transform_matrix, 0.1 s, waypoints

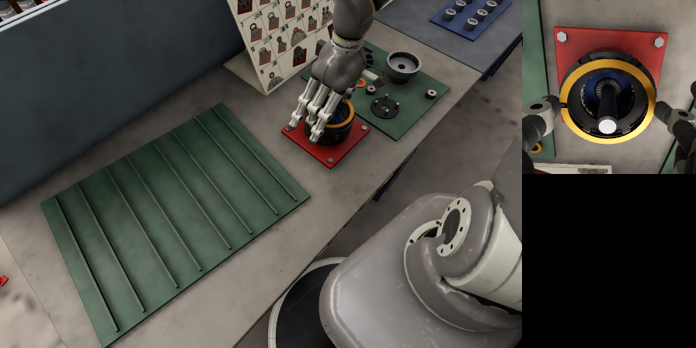R 458 -169 98, 0 0 -100, -14 99 0, 106, tips 0 -67 176, 30 98 175, 0 62 178, -30 103 173. Base. Camera 137 269 670, 41 -29 -86, -60 -80 -2
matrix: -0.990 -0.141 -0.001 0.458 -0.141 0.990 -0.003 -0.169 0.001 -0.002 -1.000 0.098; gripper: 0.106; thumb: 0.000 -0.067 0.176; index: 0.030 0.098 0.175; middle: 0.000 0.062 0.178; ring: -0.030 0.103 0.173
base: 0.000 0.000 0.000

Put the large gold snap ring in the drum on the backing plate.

matrix: -0.990 -0.141 -0.001 0.458 -0.141 0.990 -0.003 -0.168 0.001 -0.002 -1.000 0.094; gripper: 0.091; thumb: 0.000 -0.059 0.177; middle: 0.000 0.049 0.178; ring: -0.030 0.109 0.169
base: 0.001 0.000 0.000
